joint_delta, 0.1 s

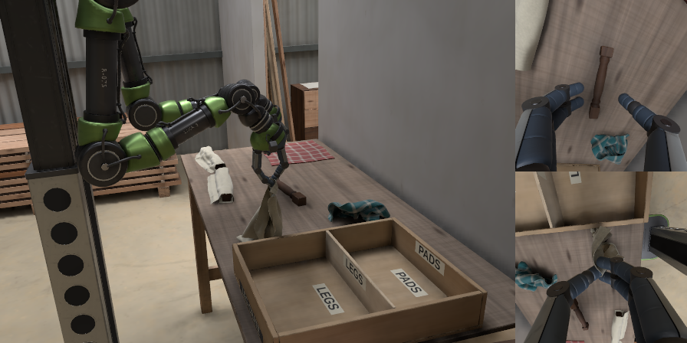R joints -11 -17 129 -8 -71 -168, 410 -175 231, 3 0 -100, -100 2 -3, 0, tips 0 -4 144, 12 2 144, -12 2 145. L joints 5 0 101 -9 -54 -169, 556 276 168, 13 3 -99, 96 24 13, 49, tips 0 34 145, 12 -33 147, -12 -32 147. Torso joints 837. Base. Camera 96 -1283 685, 23 91 -35, 96 -26 -4

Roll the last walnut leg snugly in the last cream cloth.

R474516523478472518500t500524483i500483491m500480489 L467480533481482525501t500500500i500499500m500500500 B500500500
